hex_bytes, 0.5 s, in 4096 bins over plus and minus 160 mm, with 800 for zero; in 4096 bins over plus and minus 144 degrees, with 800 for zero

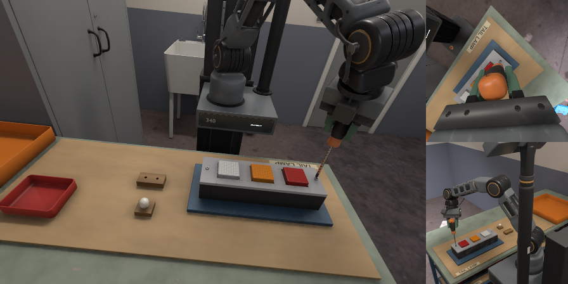R 293 218 390, 24 93 27, 74 1 -67, 32. Base. Camera 461, 5 58 81, 100 -8 0

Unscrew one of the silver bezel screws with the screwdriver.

8287C68056E7805AD9FC9800800800
